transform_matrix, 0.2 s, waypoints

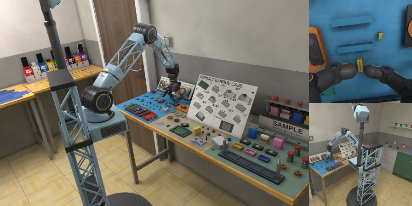R 716 351 15, -1 3 -100, -7 100 4, 11, tips 0 -18 158, 30 125 157, 0 16 160, -30 125 157. Camera -138 -1312 851, 34 85 -41, 90 -42 -12
matrix: -0.997 -0.075 -0.006 0.716 -0.075 0.997 0.035 0.351 0.004 0.035 -0.999 0.015; gripper: 0.011; thumb: 0.000 -0.018 0.158; index: 0.030 0.125 0.157; middle: 0.000 0.016 0.160; ring: -0.030 0.125 0.157

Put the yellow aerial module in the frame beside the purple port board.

matrix: -0.997 -0.075 0.000 0.716 -0.075 0.996 0.037 0.351 -0.003 0.037 -0.999 0.010
